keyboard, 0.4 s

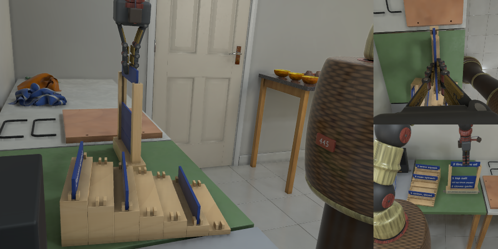R -153 122 944, -4 99 11, 93 0 36, 4. Camera 1207, 2 28 96, 100 -7 0

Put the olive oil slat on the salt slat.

> d1 f46 x4
